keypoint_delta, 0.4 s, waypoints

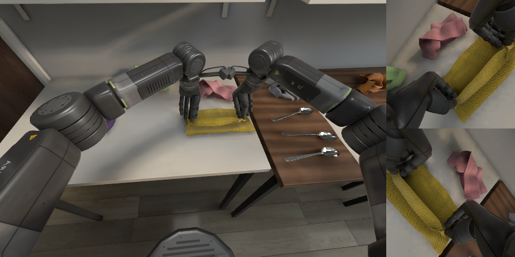R 191 437 407, 16 86 -48, -26 50 82, 0, tips 14 34 125, 21 50 126, 2 47 125, -13 47 121, -27 49 109. L 5 437 391, -7 87 -49, -13 -50 -86, 0, tips 15 -36 125, 22 -50 126, 5 -51 125, -12 -47 122, -28 -49 110. Base. Head -5 42. Camera 467, 1 79 61, 100 -1 0

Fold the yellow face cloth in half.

R500500502500499501500499501t505533485i498481491m502493496l500500500 L499501503499499501500499501t503466484i497518492m500509495r500500500l500500500 B500500500
